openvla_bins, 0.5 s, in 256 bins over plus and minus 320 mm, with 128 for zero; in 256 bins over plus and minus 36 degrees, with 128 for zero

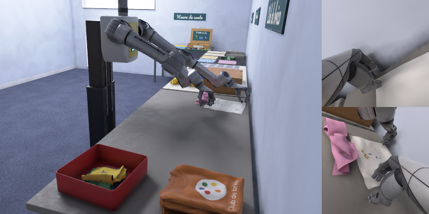R 304 -23 1785, -2 94 33, 94 -10 33, 43, tips 14 21 134, 25 80 136, 7 81 135, -12 81 131. L 613 -46 1914, 27 93 24, -93 19 32, 11, tips 16 -38 134, 25 -64 135, 6 -64 135, -12 -66 131. Base. Camera 586, 3 -94 -33

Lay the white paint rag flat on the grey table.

128 123 126 128 135 130 108 128 128 128 128 128 128 128 128 128 128 128 128 127 122 126 128 128 128 42 128 128 128 128 128 128 128 128 128 128 128 128 128 128 128
